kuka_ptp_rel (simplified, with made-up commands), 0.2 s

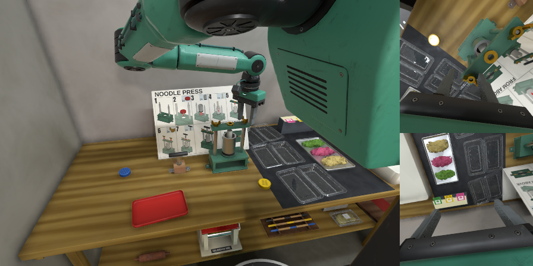R joints 76 49 -79 103 81 -92 53, 583 -256 1126, 0 0 -100, 0 100 0, 110. L joints 70 25 -98 110 67 -81 27, 458 38 991, 1 -1 -100, 87 49 0, 46. Torso joints 830. Base. Camera -182 326 1346, 84 -14 -52, -17 -99 -2

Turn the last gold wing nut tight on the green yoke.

R: PTP_REL {A1 0.04, A2 0.01, A3 0.01, A4 0.22, A5 -0.02, A6 -0.07, A7 0.21}
L: PTP_REL {A1 0.14, A2 -3.45, A3 -0.24, A4 -1.86, A5 -0.08, A6 -0.14, A7 -3.29}
L: GRIP(46.4)
